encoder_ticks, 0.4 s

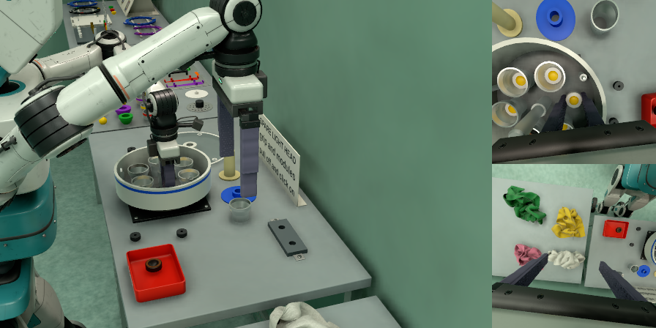R joints 145 44 -126 57 -61 115 -172, 462 -423 404, 0 0 -100, 0 100 0, 128. L joints 98 33 -105 109 -87 78 77, 416 115 54, 0 0 -100, 4 -100 0, 36. Torso joints 365. Camera 246 -1251 866, 24 85 -47, 96 -27 0
3699,2543,618,2701,1350,3358,91,128,3168,2418,855,3285,1063,2938,2926,36,365

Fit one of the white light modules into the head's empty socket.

3699,2544,618,2702,1350,3358,92,128,3168,2418,855,3285,1063,2938,2926,50,365
